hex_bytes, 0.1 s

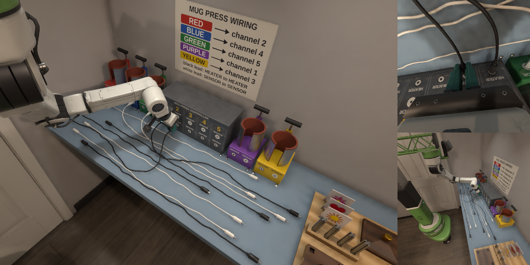R -69 689 745, 23 91 35, -84 0 55, 14. Base. Camera 736, 5 69 72, 100 -8 0

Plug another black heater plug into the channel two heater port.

7E07FF80B800800800FFF800800800
